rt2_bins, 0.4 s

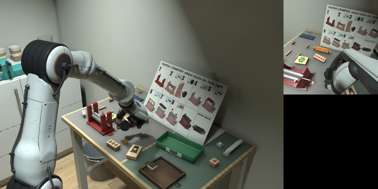R 638 127 76, -4 41 -91, 91 -35 -20, 27, tips 21 34 176, 22 100 178, 9 64 89, -14 61 80, -31 59 72. Base. Camera -246 -558 831, 73 49 -47, 55 -83 0

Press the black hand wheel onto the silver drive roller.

0 121 132 128 156 122 126 234 128 128 128 128 128 128 128 128 128 128 128 128 128 128 128 128 128 128
